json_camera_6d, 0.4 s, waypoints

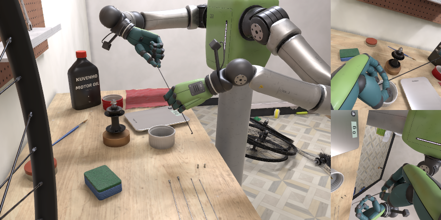R -31 -152 945, 42 78 -47, 76 -2 65, 0, tips 15 40 124, 16 55 126, 7 43 72, -10 41 64, -21 40 58. L 25 -28 878, -37 34 86, 88 -17 45, 0, tips 18 -39 106, 19 -51 108, 7 -44 68, -10 -42 60, -22 -40 54. Camera 469, 0 -92 -38
{"right": {"position": [-0.031, -0.152, 0.945], "rotation": [-0.501, 0.627, 0.597, 0.758, -0.015, 0.652], "gripper": 0.000, "thumb": [0.015, 0.040, 0.124], "index": [0.016, 0.055, 0.126], "middle": [0.007, 0.043, 0.072], "ring": [-0.010, 0.041, 0.064], "little": [-0.021, 0.040, 0.058]}, "left": {"position": [0.025, -0.028, 0.878], "rotation": [-0.302, -0.925, 0.232, 0.877, -0.174, 0.448], "gripper": 0.000, "thumb": [0.018, -0.039, 0.106], "index": [0.019, -0.051, 0.108], "middle": [0.007, -0.044, 0.068], "ring": [-0.010, -0.042, 0.060], "little": [-0.022, -0.040, 0.054]}}

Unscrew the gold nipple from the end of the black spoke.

{"right": {"position": [-0.031, -0.152, 0.945], "rotation": [-0.910, 0.370, -0.188, 0.022, 0.496, 0.868], "gripper": 0.000, "thumb": [0.016, 0.043, 0.123], "index": [0.016, 0.053, 0.125], "middle": [0.007, 0.043, 0.072], "ring": [-0.010, 0.041, 0.064], "little": [-0.021, 0.040, 0.058]}, "left": {"position": [0.025, -0.027, 0.878], "rotation": [-0.302, -0.925, 0.231, 0.877, -0.174, 0.448], "gripper": 0.000, "thumb": [0.019, -0.041, 0.105], "index": [0.020, -0.049, 0.107], "middle": [0.007, -0.044, 0.068], "ring": [-0.010, -0.042, 0.060], "little": [-0.021, -0.040, 0.053]}}
